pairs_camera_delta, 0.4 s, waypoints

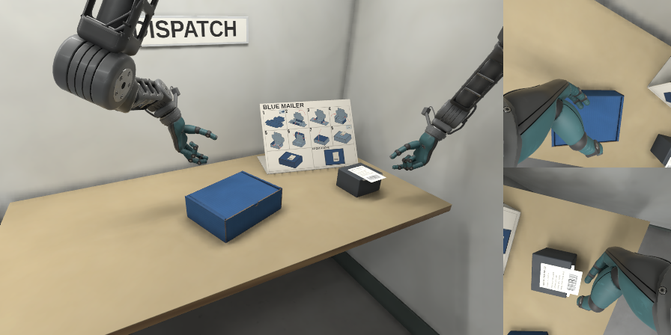R 497 -21 1049, -92 38 13, 39 79 46, 17, tips 15 25 125, 15 69 126, 6 44 75, -10 40 66. L -138 -61 962, 91 39 17, 41 -73 -54, 76, tips 15 -1 124, 24 -92 126, 7 -92 125, -10 -40 66. Base. Camera 577, 0 -90 -43

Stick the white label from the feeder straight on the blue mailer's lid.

R: position x=+25 y=+49 z=+32 rotation rx=-2.9 ry=+3.0 rz=+5.2 grip=+1 thumb thumb_x=+0 thumb_y=+0 thumb_z=+0 index index_x=+0 index_y=+0 index_z=+0 middle middle_x=+0 middle_y=+0 middle_z=+0 ring ring_x=+0 ring_y=+0 ring_z=+1 | L: position x=+0 y=+0 z=+0 grip=-1 thumb thumb_x=+0 thumb_y=+0 thumb_z=+0 index index_x=+0 index_y=+0 index_z=+0 middle middle_x=+0 middle_y=+0 middle_z=+1 ring ring_x=+0 ring_y=+0 ring_z=+0 | base forward=+0 left=+0 turn_left=+0.0
